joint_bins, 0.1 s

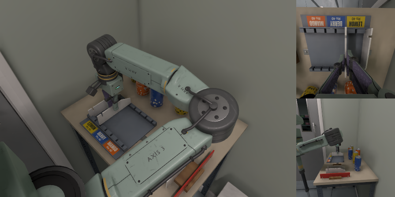R joints 17 107 -81 117 -71 90 -83, 521 294 71, 0 0 -100, -9 100 0, 3. Torso joints 577. Base. Camera 290 -186 645, 44 53 -72, 76 -65 -1

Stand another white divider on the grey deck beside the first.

128 128 127 128 127 127 128 0 128 128 128 128
